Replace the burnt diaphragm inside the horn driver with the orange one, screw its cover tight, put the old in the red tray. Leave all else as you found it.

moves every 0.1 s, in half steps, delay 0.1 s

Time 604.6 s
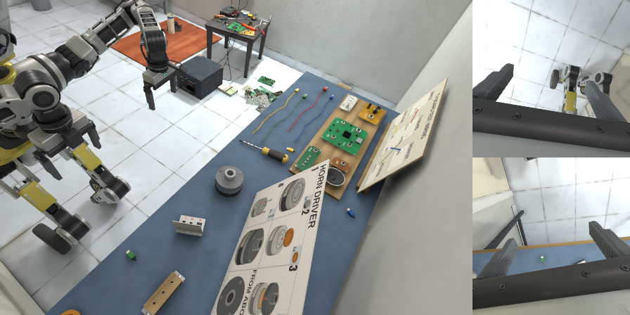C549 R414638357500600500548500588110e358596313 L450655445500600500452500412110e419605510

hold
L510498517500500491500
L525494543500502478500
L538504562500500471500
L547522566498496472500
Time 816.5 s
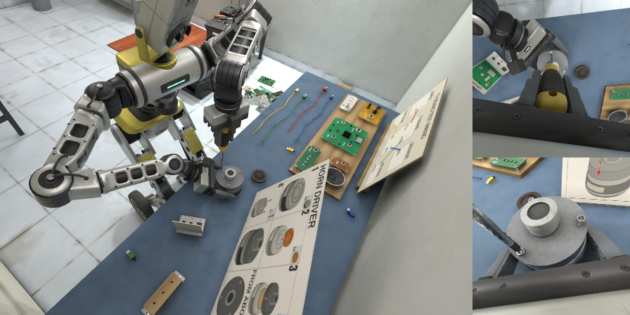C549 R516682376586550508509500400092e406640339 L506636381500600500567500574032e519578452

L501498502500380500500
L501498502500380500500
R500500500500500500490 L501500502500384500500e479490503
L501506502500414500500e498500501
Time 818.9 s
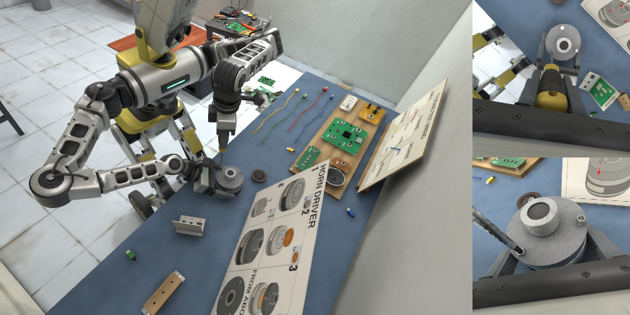C549 R516682376586550508509500400092e406640339 L505637382500600500494500400032e534595447

L501504502502624499500
L501504502502624499500
L501504502500618500500
L501504502500576500500
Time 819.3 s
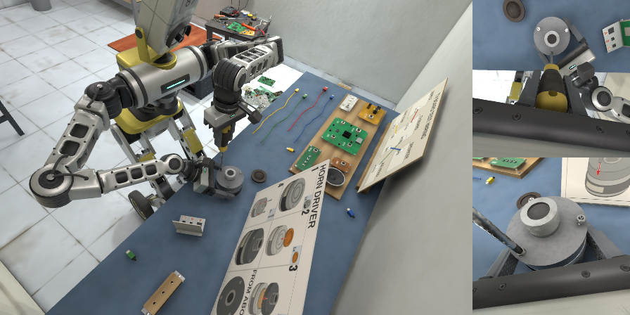C549 R516682376586550507509500400092e406640339 L505637382500600499414500450032e537601445

L500504500502532499500
hold
L498504501
R501500502500498500506
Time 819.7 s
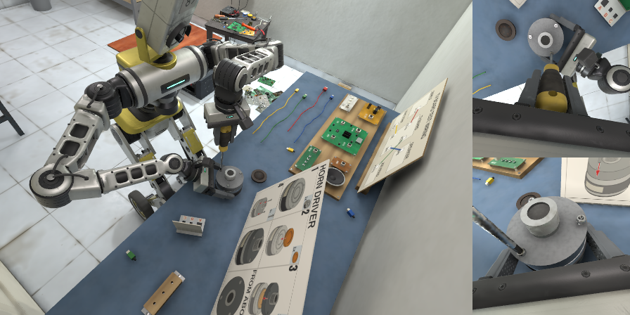C549 R516682376587550507508500400092e406641339 L506637382500600500405500469032e537602444

L498504501502494499500
L498502501502482499500e497490504
L498494501500484500500
L499484503500484500500
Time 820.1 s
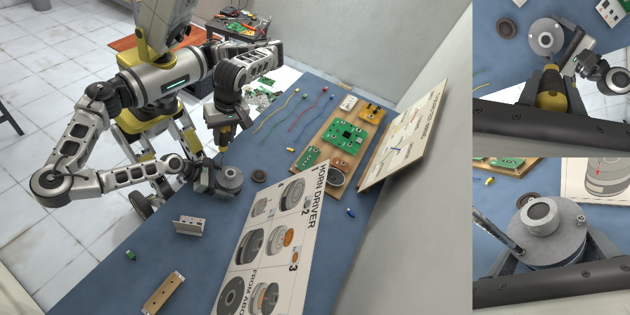C549 R515682376586550507508500400092e406641339 L505637382500600500408500462032e537600445

L501480502500450500500
L501484502500410500500
L504492505500390500500
L508496507501386502500
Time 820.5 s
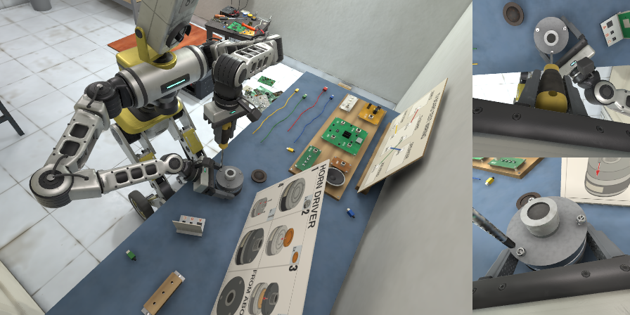C549 R516682376586550507508500400092e406640339 L506634382500600500434500425032e535597446

L513498509501386502500e500476522
L516500510500388500500
L519498508500388500500
L523498507500386500500
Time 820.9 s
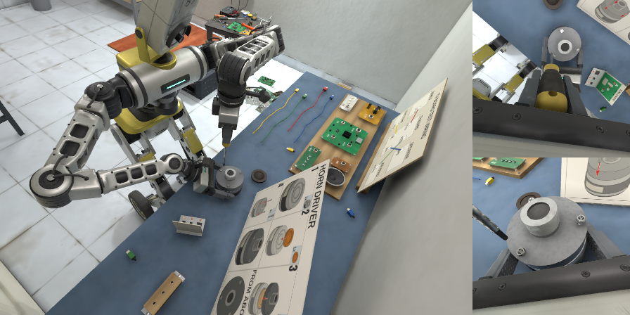C549 R516682376586550507508500400092e406641339 L508634384500600500502500400032e535593450

L526500503500386500500
L527500501500388500500e494480516
L527500496500388500500e490478511
L528498493500386500500e487482506
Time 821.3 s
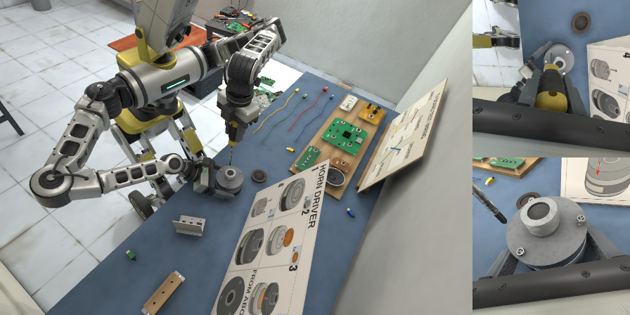C549 R516682376586550507508500400092e406641339 L513634385500600500576500435032e535590453

L526500490500386500500e485484501
L523500487500386500500
L520500486500388500500
L517498485500388500500
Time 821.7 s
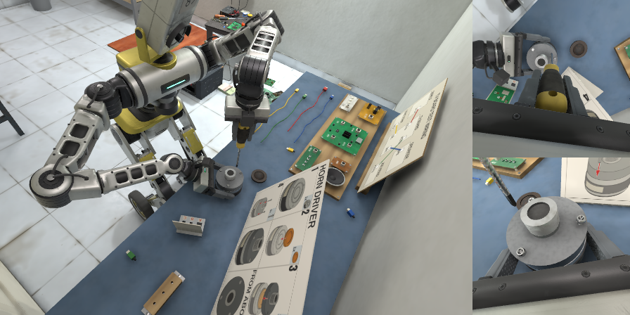C549 R516682376586550507508500400092e406641339 L519634383500600500599500515032e532586454

L512498488500386500500
L508500489502386499500e472484493
L506500493500388500500e471482496
L505500496500388500500
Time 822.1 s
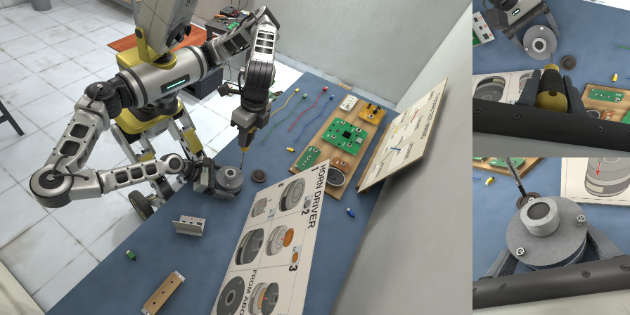C549 R516682376586550507508500400092e406640339 L522634380500600500546500589032e526583452

L503498501500386500500
L500498500500386500500
L499500503501388502500e487492502
L499500503501388502500
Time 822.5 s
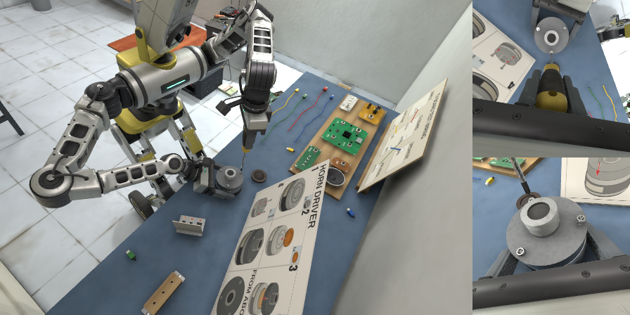C549 R516682376586550507508500400092e406641339 L522634380500600500474500596032e522580452

L501502502501386502500
L498502501502394499500
L498502501502434499500
L500500500500476500500
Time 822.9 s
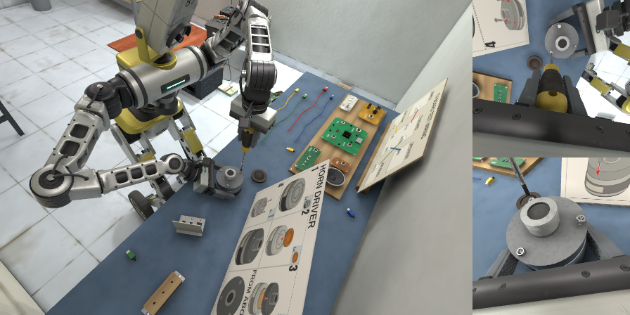C549 R516682376586550507508500400092e406641339 L522634380500600500409500541032e518578452

hold
hold
L501506502500500500500
L501510502500498500500
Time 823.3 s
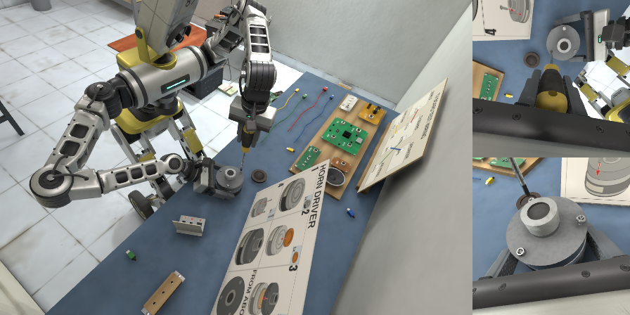C549 R516682376586550507508500400092e406641339 L522634380500600500407500537032e518578452

L502512499
L500510500500508500500
L501508502500548500500
L503504501500590500500
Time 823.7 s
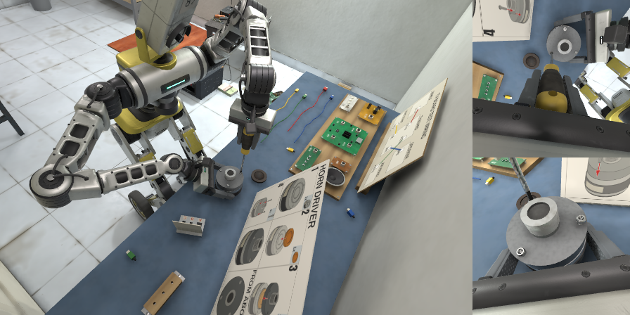C549 R516682376586550507508500400092e406641339 L522636380500600499409500542032e519578453

L502504499500612500500
L501504497502618499500
L501504497500618500500
L502504499500618500500e523516498
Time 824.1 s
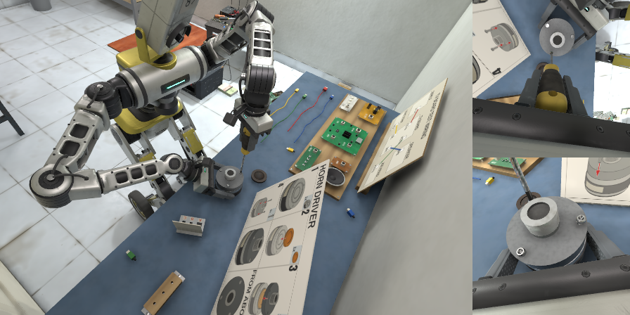C549 R516682376586550507508500400092e406641339 L522636380500600500468500595032e526583452

L502504499500618500500
L499504498499618498500
L499504498499616498500
L499504498500616500500
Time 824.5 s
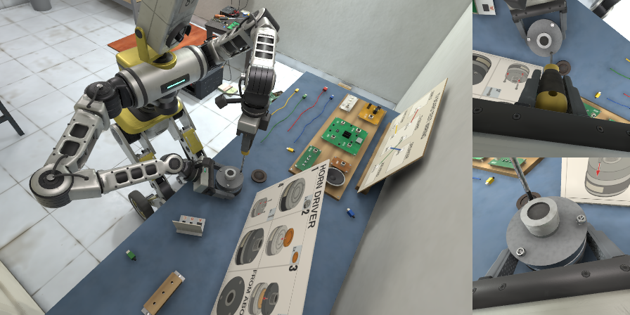C549 R516682376586550507508500400092e406640339 L522636379500600500551500586032e530586451

L499504498500618500500
L499504498498618501500e516518497
L500504500498618501500
L498504501498618501500
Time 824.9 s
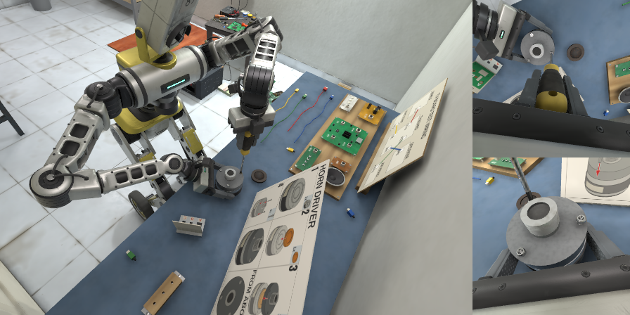C549 R516682376586550507508500400092e406640339 L522636379500600500596500527032e532590450

L498504501498618501500
L498504501500618500500
L498504501500618500500e511516495
L498504501500618500500
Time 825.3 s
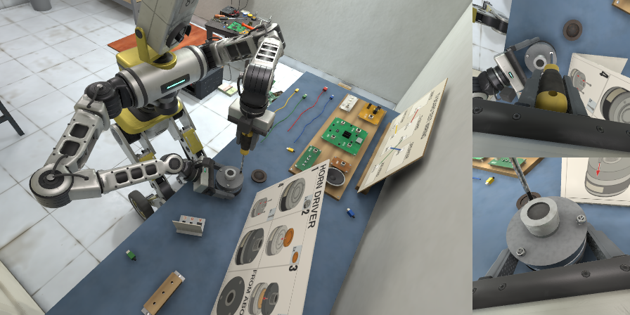C549 R516682376586550507508500400092e406640339 L521636379501600500583499444032e536594449

L499504503501616502500
L501504502501616502500
L501504502501618502500
L501504502501618502500e508516498
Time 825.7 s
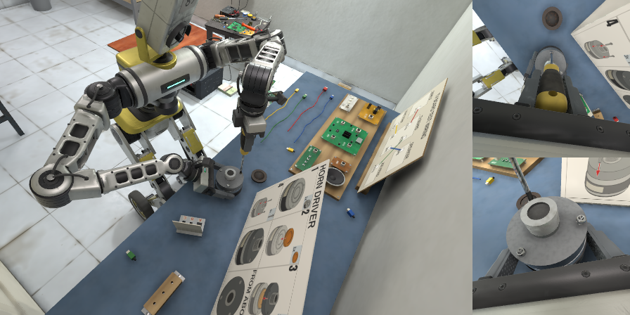C549 R516682376586550507508500400092e406640339 L521636380501600500501500400032e538598448

L502504504500618500500
L502504504500618500500
L503504501500618500500
L503504501502610499500
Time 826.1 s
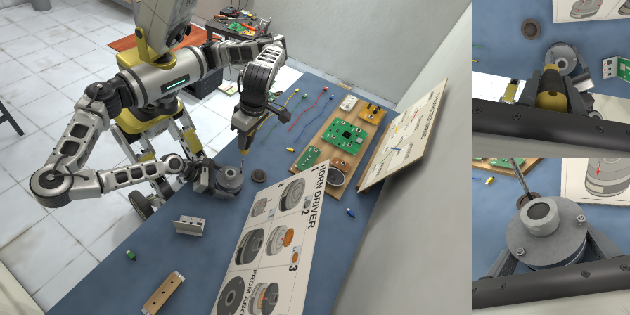C549 R516682376586550507508500400092e406640339 L522636380500600499432500427032e540600448

L501504502502570499500
hold
hold
hold
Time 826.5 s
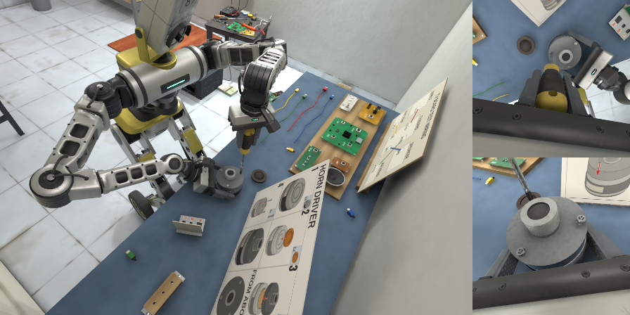C549 R516682376586550507508500400092e406640339 L522636380500600499405500470032e540603447

L501500502503516501500
L501496502503522501500
L500494500502472499500
L498496501502414499500e491480504
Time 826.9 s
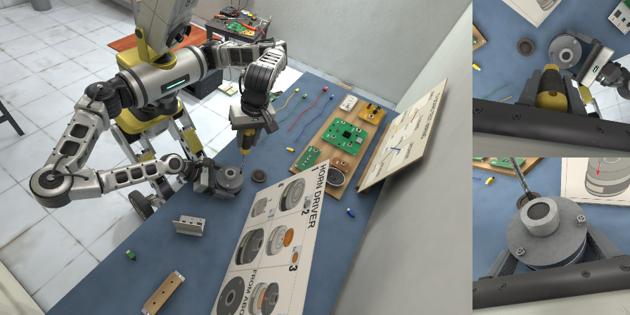C549 R516682376586550507508500400092e406640339 L522636380500600499403500476032e540603447

L498498501501386502500
L498498501500380500500
L499498498500380500500
L498500496500380500500
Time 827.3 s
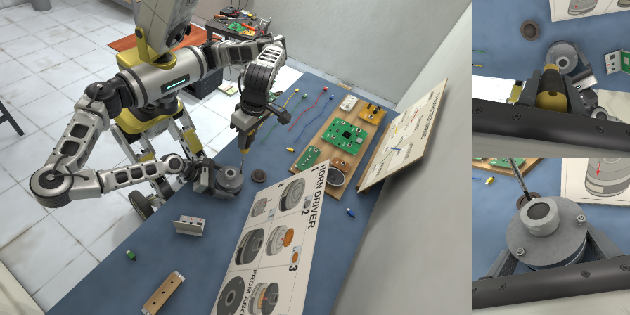C549 R516682376586550507508500400092e406640339 L522636380500600500443500418032e539599448

L499500498500380500500
L499500498500380500500e490480507
L501500497498380501500
L501498497498380501500
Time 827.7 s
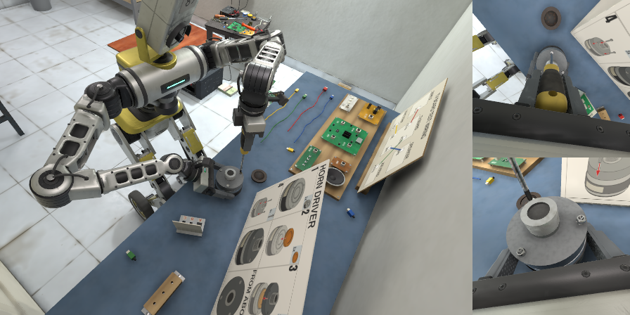C549 R516682376586550507508500400092e406640339 L521636380500600500528500404032e537596448

L501498497500380500500
L502500499500380500500
L502500499500380500500e485480505
L502500499500378500500
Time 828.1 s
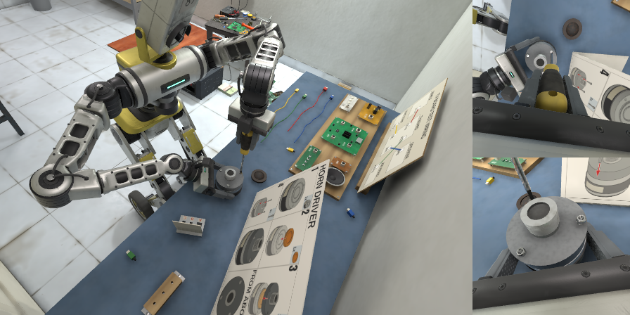C549 R516682376586550507508500400092e406640339 L522636379500600500592500462032e535593449

L502500499500378500500
L503500501500380500500
L503498501500380500500e483478506
L503498501500380500500
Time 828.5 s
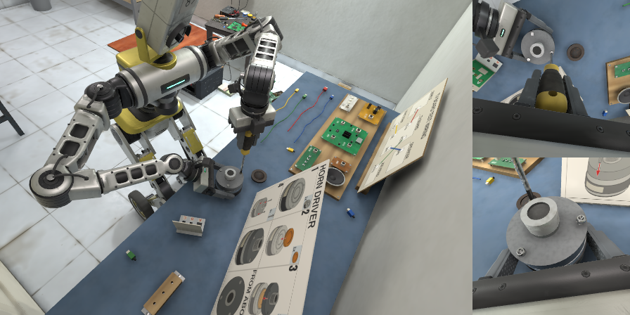C549 R516682376586550507508500400092e406640339 L522636379500600500581500558032e531587451

L503498501500380500500
L502500504500380500500
L502500504500380500500e477478507
L502500504500386500500
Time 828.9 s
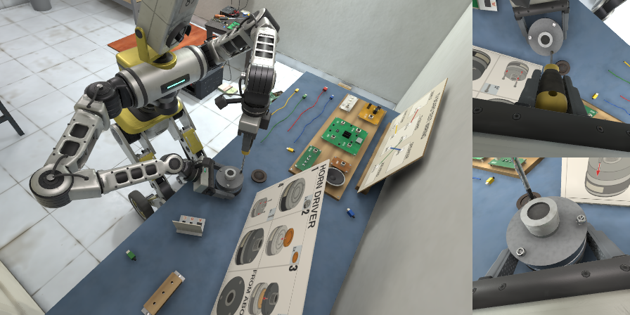C549 R516682376586550507508500400092e406640339 L522636379500600500505500600032e527583452

L501504502500414500500
L498508501500456500500
L500508500500524500500
L501506497499586498500
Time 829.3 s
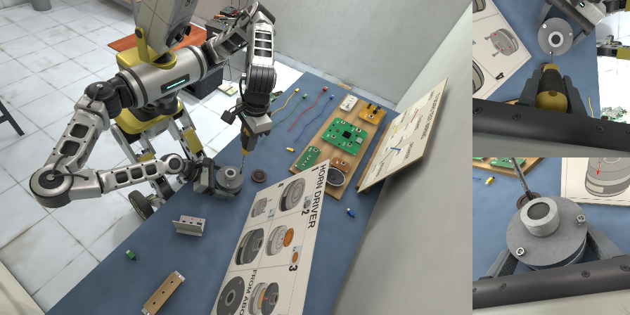C549 R516682376586550507508500400092e406640339 L522636380500600500458500591032e525582452

L501504497499616498500
L501504497500622500500e520520495
L501504497500624500500
L501504497500624500500
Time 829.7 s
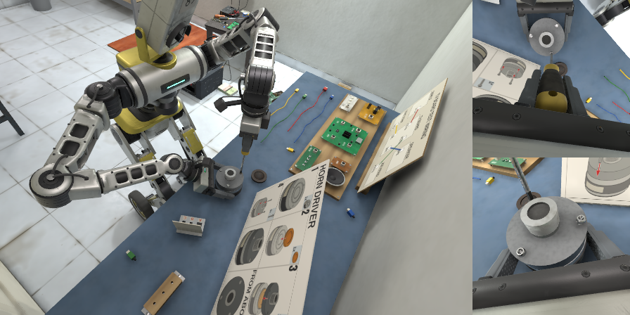C549 R516682376586550507508500400092e406640339 L522636379500600500538500593032e529586451

L499504498500622500500
L499504498498622501500
L500504500498622501500
L498504501498622501500e515516499
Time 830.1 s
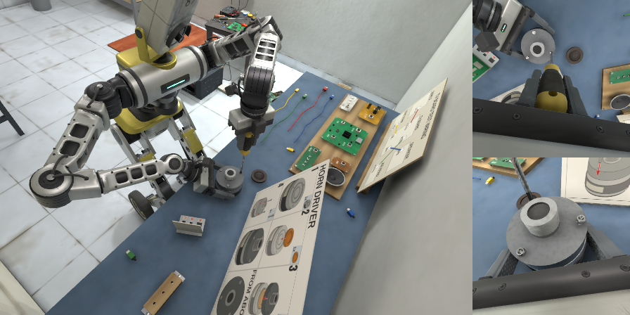C549 R516682376586550507508500400092e406640339 L522636379500600500596500528032e533591450

L498504501498622501500
L498504501500624500500
L498504501500624500500
L498504501500622500500
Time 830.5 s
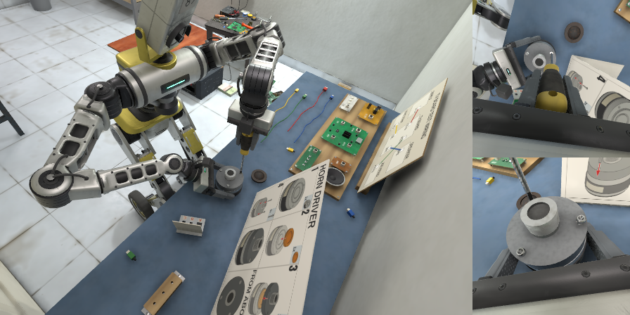C549 R516682376586550507508500400092e406640339 L521636379501600500582499442032e536594449

L501504502501622502500e513518498
L501504502501624502500
L502504504500624500500
L502504504500622500500
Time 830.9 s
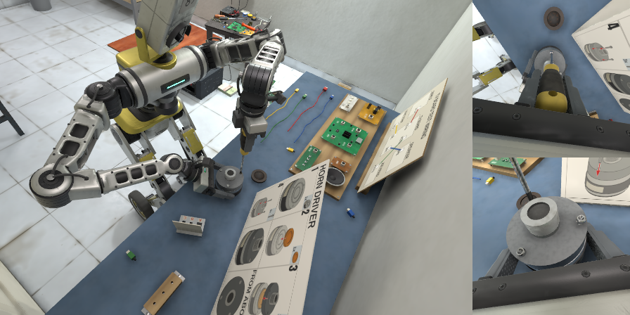C549 R516682376586550507508500400092e406640339 L521636380501600500505500400032e538598448

L502504504501622502500
L503504501501622502500e507516497
L503504501500622500500
L503504501502618499500
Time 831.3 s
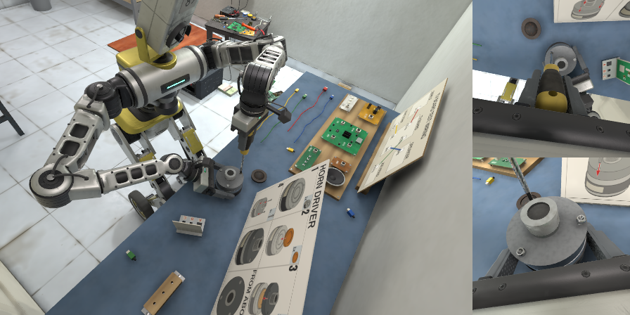C549 R516682376586550507508500400092e406640339 L522636380500600499426500433032e540601448

L503500501502588499500
L501496502500546500500
L501494502500478500500
L498496501500416500500
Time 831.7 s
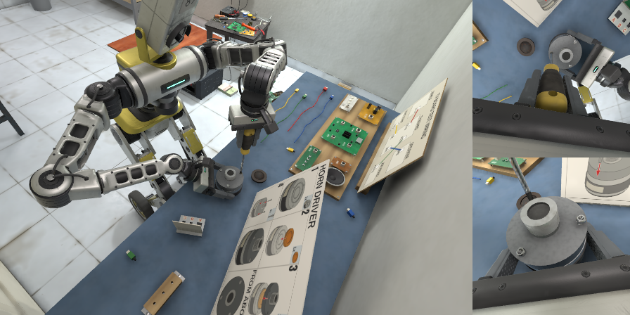C549 R516682376586550507509500400092e406640339 L522636380500600499403500476032e540602447

L497498499500386500500e494482505
L497498499501380502500
L497500499501378502500
L499500498500380500500
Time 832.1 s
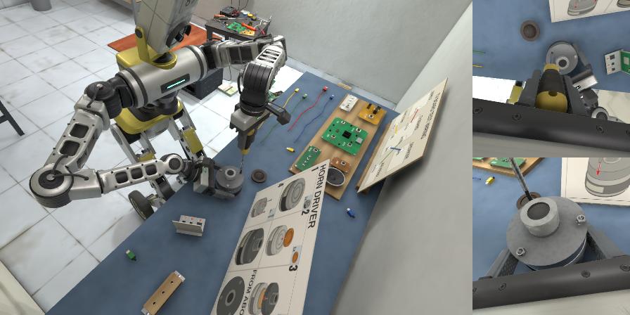C549 R516682376586550507509500400092e406640339 L521636380500600500443500418032e539600448

L499500498500380500500e490482507
L501500497498380501500
L501498497498380501500
L501498497500380500500
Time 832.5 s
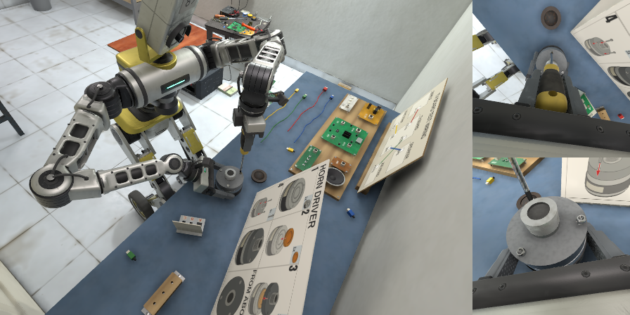C549 R516682376586550507509500400092e406640339 L521636380500600500539500408032e537596449

L501500497500380500500
L502500499500380500500e486478504
L502500499500380500500
L502500499500378500500
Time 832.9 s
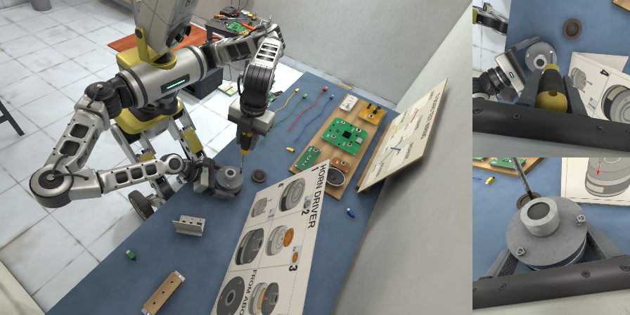C549 R516682376586550507509500400092e406640339 L522636379500600500596500473032e534592450

L502500499500378500500
L503498501498380501500e484478508
L503498501498380501500
L503500501500380500500
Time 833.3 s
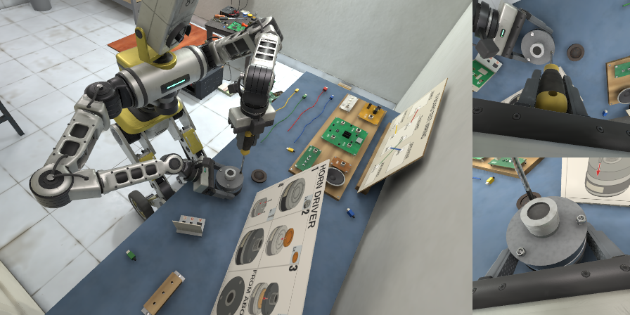C549 R516682376586550507509500400092e406640339 L522636379500600499581500558032e531588451

L503500501501380502500
L502500504501380502500
L502498504500380500500e476476505
L499498503502388499500
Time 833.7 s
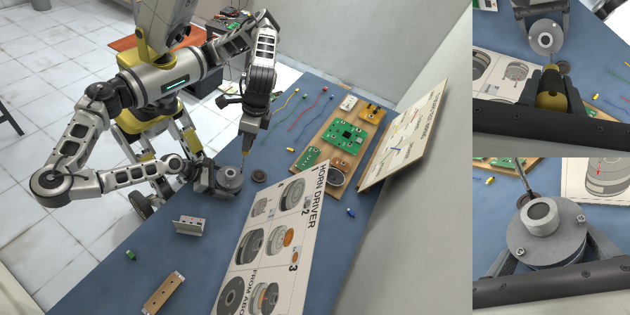C549 R516682376586550507509500400092e406640339 L522636380500600500505500600032e527583452

L501500502500430500500
L501500502500474500500
hold
hold
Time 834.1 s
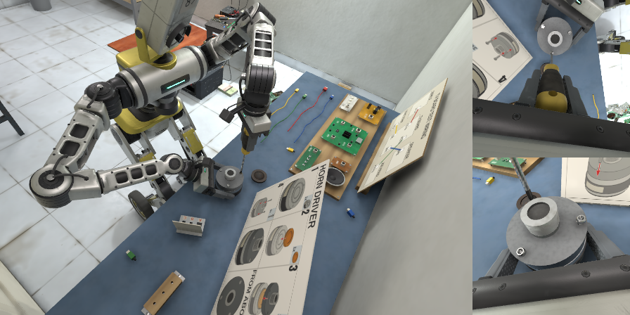C549 R516682376586550507509500400092e406640339 L523636380500600500463500593032e525582452

L500504500500486500500
L500510500500480500500
L500508500500528500500
L501506497499586498500
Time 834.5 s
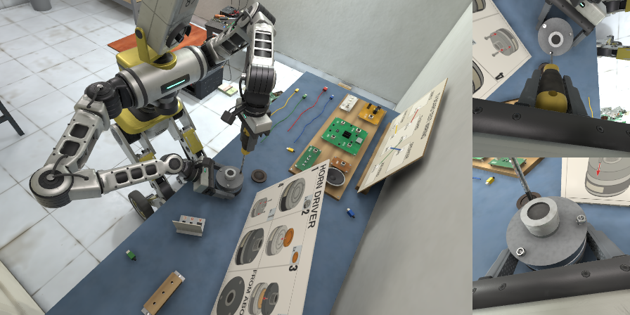C549 R516682376586550507509500400092e406640339 L522636380500600500458500591032e525582452

L501504497499616498500
L501504497500622500500
L501504497500622500500e520518495
L499504498500622500500
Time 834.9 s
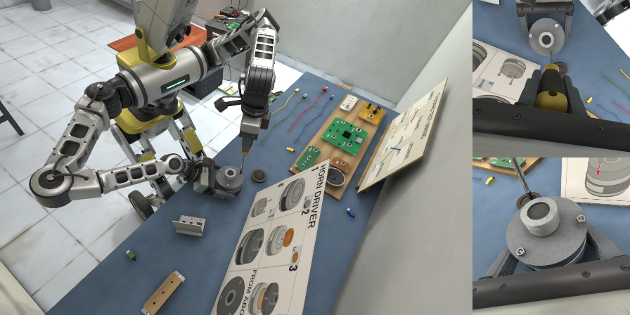C549 R516682376586550507509500400092e406640339 L522637379500600500538500592032e530586451

L499504498497622499500
L499504498498622501500
L499504498498622501500
L497504499498622501500e514518498
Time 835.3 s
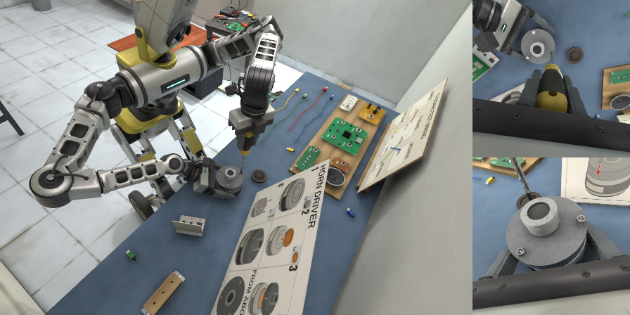C549 R516682376586550507509500400092e406640339 L522637379500600500596500528032e534591450

L498504501498622501500
L498504501498622501500
L498504501500622500500
L498504501500624500500
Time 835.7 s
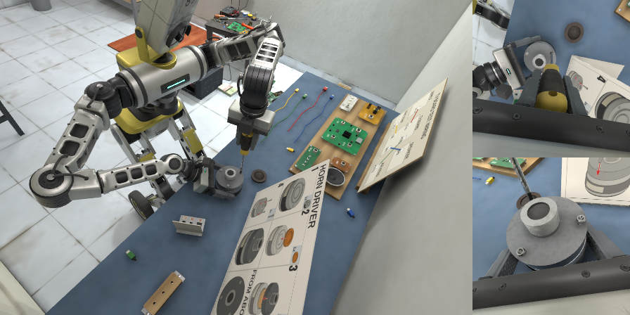C549 R516682376586550507509500400092e406640339 L521637379500600500582500443032e536595449

L499504503500624500500e512516501
L499504503499622503500
L501504502501622502500
L501504502500622500500
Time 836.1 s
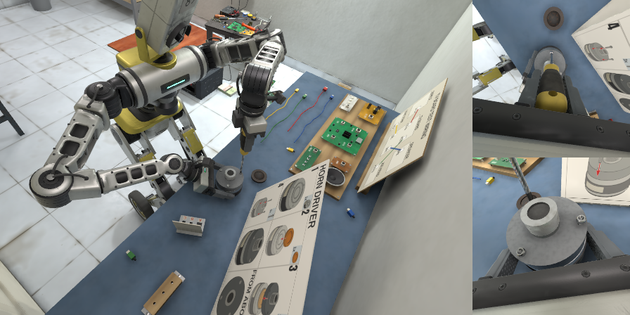C549 R516682376586550507509500400092e406640339 L521637380501600500506500400032e538598448

L501504502500622500500
L502504504501622502500
L503504501500622500500e507514497
L503504501500618500500
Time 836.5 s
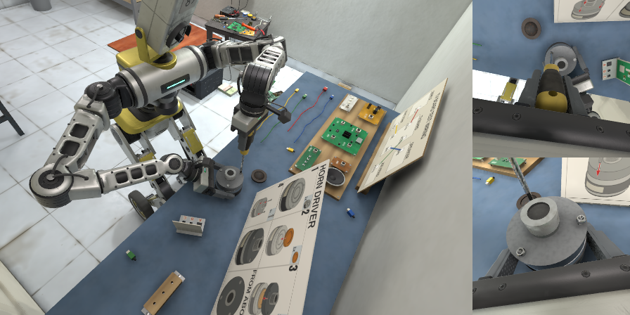C549 R516682376586550507509500400092e406640339 L522637380500600499434500425032e540601448

L503500501502588499500
L501496502502546499500
L499494503500476500500
L498496501500416500500
